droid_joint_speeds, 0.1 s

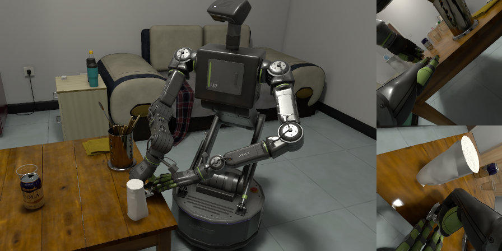R joints 53 2 -40 54 6 -98 56, 585 -132 582, -33 -6 -94, 79 -56 -24, 0, tips 21 44 80, 17 47 124, 6 44 74, -10 40 66, -22 39 60. L joints 58 24 -98 82 10 -11 56, 497 -61 533, 22 -34 -91, -50 77 -40, 29, tips 55 -104 74, 27 -143 97, 4 -154 102, -18 -142 101, -40 -123 85. Torso joints 196. Camera 1427 360 1323, -84 -33 -43, -39 92 5

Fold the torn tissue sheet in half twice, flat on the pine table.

[0.00, 0.00, 0.00, 0.01, 0.00, 0.00, 0.00, 1.00, 0.000, 0.000, 0.000, 0.000, 0.000, 0.000, 0.000, 0.000, 0.000, 0.000, 0.000, 0.000, 0.000, 0.000, 0.000, 0.00, -0.06, -0.01, -0.09, 0.01, 0.04, 0.00, 0.70, 0.000, 0.000, 0.000, 0.000, 0.000, 0.000, 0.000, 0.000, 0.000, 0.000, 0.000, 0.000, 0.000, 0.000, 0.000, 0.000]
